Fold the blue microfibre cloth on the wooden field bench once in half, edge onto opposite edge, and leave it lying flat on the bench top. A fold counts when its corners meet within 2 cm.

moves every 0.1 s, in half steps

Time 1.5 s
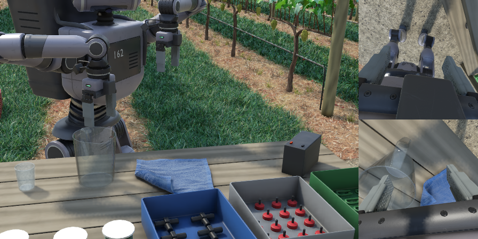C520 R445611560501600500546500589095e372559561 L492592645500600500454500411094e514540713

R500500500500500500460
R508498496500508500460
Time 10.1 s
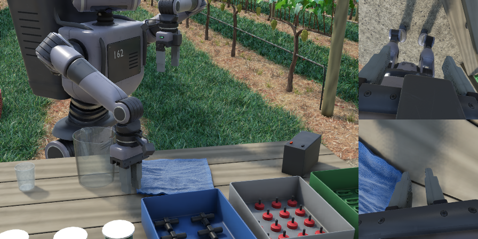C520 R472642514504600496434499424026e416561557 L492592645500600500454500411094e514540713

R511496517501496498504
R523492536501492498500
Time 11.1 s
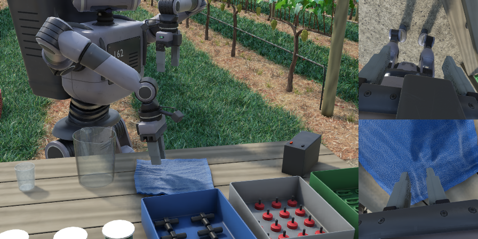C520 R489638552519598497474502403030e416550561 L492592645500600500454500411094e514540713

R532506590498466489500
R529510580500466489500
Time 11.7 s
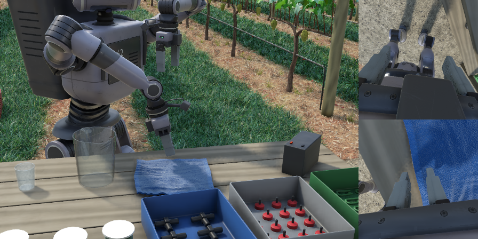C520 R497642574529596502508500400030e422550563 L492592645500600500454500411094e514540713

R503516510
hold
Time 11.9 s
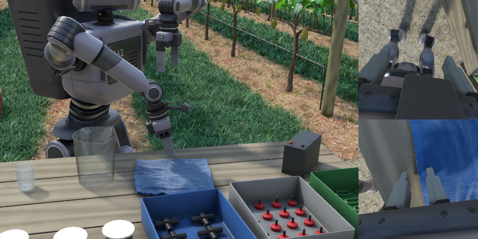C520 R497644575530595503510500401030e423550563 L492592645500600500454500411094e514540713

R500500500
hold
hold
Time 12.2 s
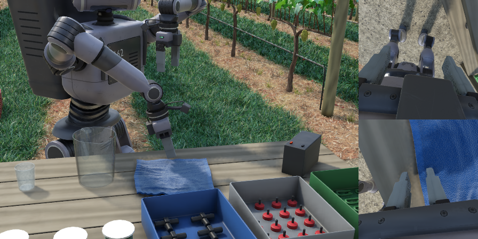C520 R497644575530595503510500401030e423550563 L492592645500600500454500411094e515540713

R499504497
R499508496
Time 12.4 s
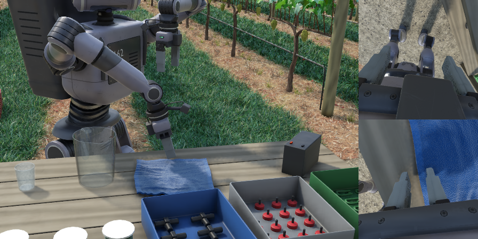C520 R497644575530595503510500401030e423550563 L492592645500600500454500411094e515540713

R500512494
R501512496
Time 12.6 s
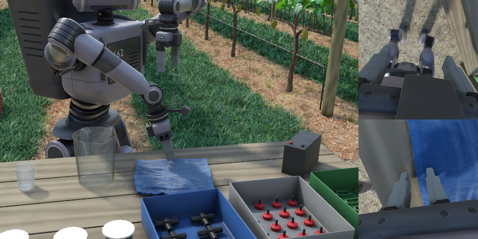C520 R497646574530595503510500400030e423551562 L492592645500600500454500411094e515540713

R501510498
R500510500
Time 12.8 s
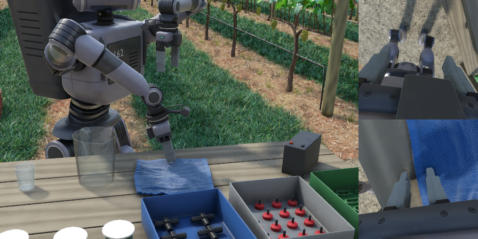C520 R497647574530595503510500400030e424552562 L492592645500600500454500411094e515540713

R500512500
R500512500
